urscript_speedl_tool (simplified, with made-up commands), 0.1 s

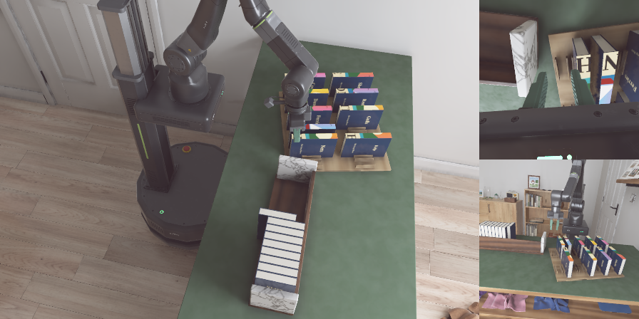R 188 1102 939, 9 99 -4, 3 3 100, 33. Base. Camera 1281, 0 80 60, 100 0 0

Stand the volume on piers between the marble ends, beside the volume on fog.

speedl(in_tool([-0.140, 0.173, 0.012, -0.05, 0.68, -0.10]), a=5)
rq_move(179)
set_base([0.000, 0.000, 0.00])
